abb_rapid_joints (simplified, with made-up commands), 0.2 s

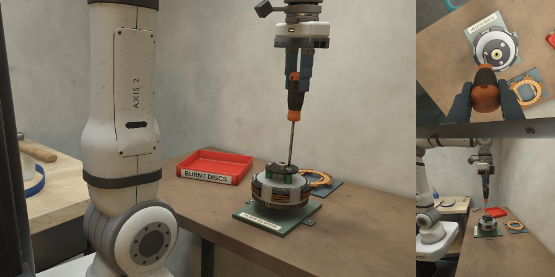R joints -1 -4 98 0 85 -166, 445 4 302, 1 0 -100, 23 97 0, 31. Torso joints 392. Camera -158 -445 384, 61 75 -26, 78 -63 2
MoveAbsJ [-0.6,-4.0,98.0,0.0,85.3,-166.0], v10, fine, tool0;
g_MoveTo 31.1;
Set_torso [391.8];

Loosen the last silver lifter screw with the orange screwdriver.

MoveAbsJ [-1.0,-3.4,97.1,-0.1,85.7,-138.5], v30, fine, tool0;
g_MoveTo 0.2;
